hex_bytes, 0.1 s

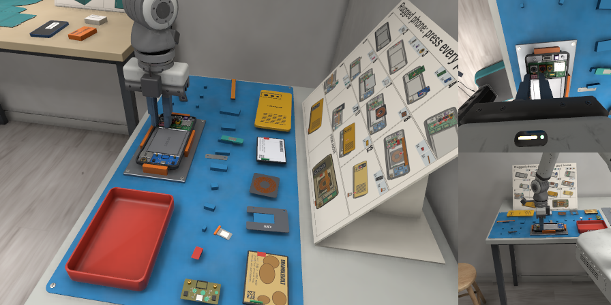R -120 372 547, 0 100 0, 99 0 -13, 16. Camera 407, 3 64 77, 100 -5 0

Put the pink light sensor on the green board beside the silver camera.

8008007F3800800800C33
